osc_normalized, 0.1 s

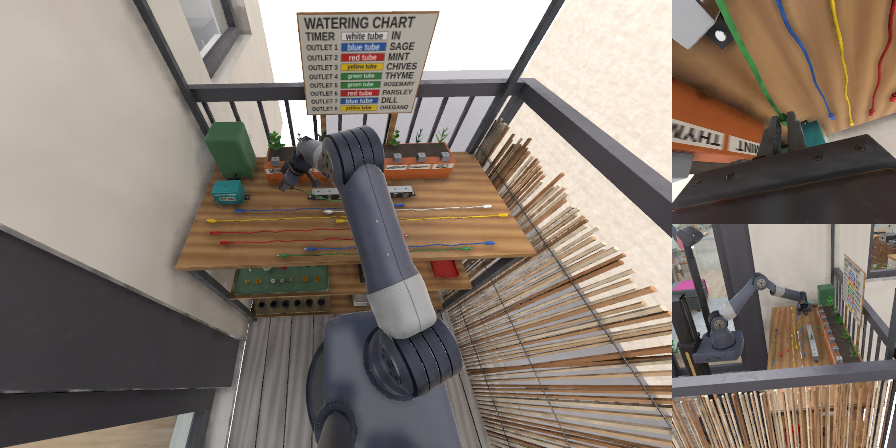R 650 325 74, 15 53 -84, -96 27 0, 12. Base. Camera 14 150 697, 58 -3 -81, -4 -100 0

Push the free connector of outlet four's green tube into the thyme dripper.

[0.002, -0.004, 0.015, -0.022, 0.009, 0.021, 1.00, 0.000, 0.000, 0.000]
